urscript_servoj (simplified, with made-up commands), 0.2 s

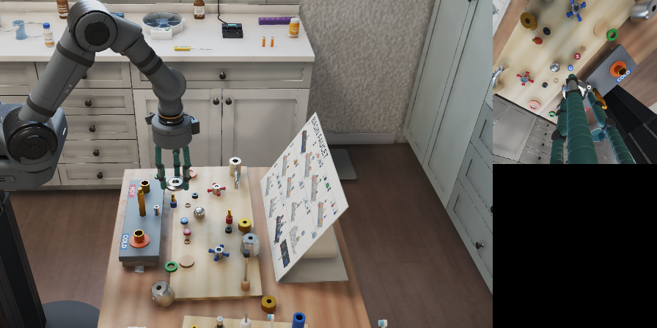R joints 54 -75 29 117 -11 39 17, 464 -11 162, 1 0 -100, -10 -99 0, 54. Torso joints 869. Base. Camera 532 -1168 1093, 9 79 -60, 100 -8 4
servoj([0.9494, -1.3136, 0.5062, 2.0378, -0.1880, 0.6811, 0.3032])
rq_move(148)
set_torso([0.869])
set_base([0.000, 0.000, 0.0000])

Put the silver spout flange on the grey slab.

servoj([0.9930, -1.3776, 0.4060, 2.1514, -0.1806, 0.6798, 0.3697])
rq_move(163)
set_base([0.000, 0.000, 0.0001])
